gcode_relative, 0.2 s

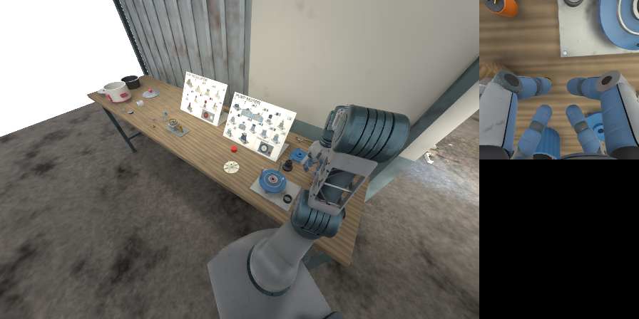R 316 -380 140, -1 1 -100, 95 -31 -1, 35, tips 0 -27 157, 27 0 157, 0 27 157, -27 0 157. Base. Camera 12 131 733, 62 -27 -74, -39 -92 0

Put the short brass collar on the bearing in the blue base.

G91 G1 X-11.6 Y-24.6 Z-13.4 A-0.1 B-0.3 C-0.8 S35.3
